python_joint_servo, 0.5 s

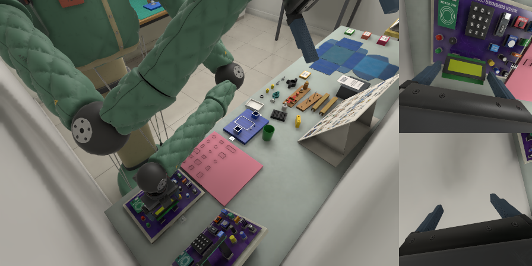R joints 67 -4 -49 93 -4 -116 -41, 863 150 1493, 78 -27 -57, -58 4 -81, 110. L joints 44 15 -78 93 45 -90 79, 623 -126 875, 0 0 -100, -9 100 0, 108. Torso joints 946. Camera 982 -190 1649, -53 37 -76, 62 78 -6
right.servo_j([1.170, -0.078, -0.852, 1.624, -0.071, -2.032, -0.712])
right.gripper.move(0.110)
left.servo_j([0.764, 0.255, -1.364, 1.620, 0.786, -1.564, 1.372])
left.gripper.move(0.108)
torso.move(0.946)

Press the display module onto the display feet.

right.servo_j([1.172, -0.079, -0.852, 1.624, -0.070, -2.033, -0.713])
left.servo_j([0.806, 0.379, -1.310, 1.831, 0.866, -1.673, 1.408])
torso.move(0.945)
